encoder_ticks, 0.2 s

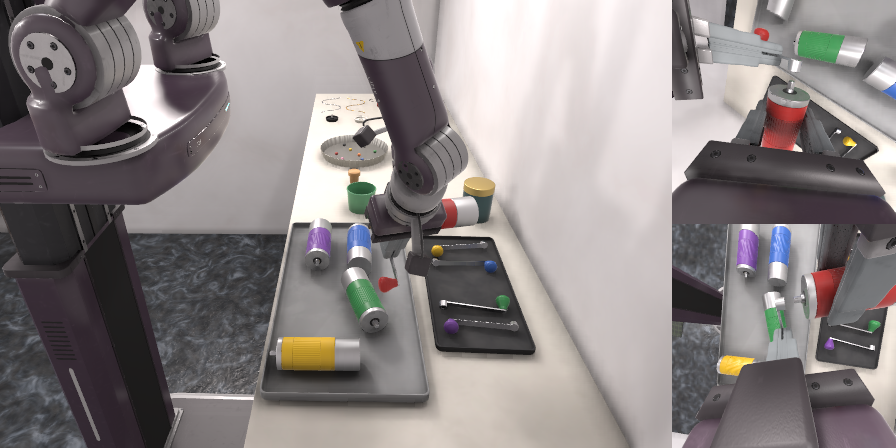R joints 7 37 39 80 43 45 -150, 427 -124 162, -13 50 -86, 96 27 1, 1. L joints -22 26 60 56 48 29 -4, 479 -63 181, 11 -43 -89, -24 86 -45, 47. Torso joints 837. Base. Camera 372 -751 576, -4 86 -51, 100 4 -1
2125,2474,2492,2964,2541,2555,345,1,1803,2345,2736,2691,2595,2380,2001,47,837,0,0,2048

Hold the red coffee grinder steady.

2122,2476,2490,2961,2541,2556,349,0,1803,2343,2737,2692,2596,2379,2000,37,837,0,0,2048
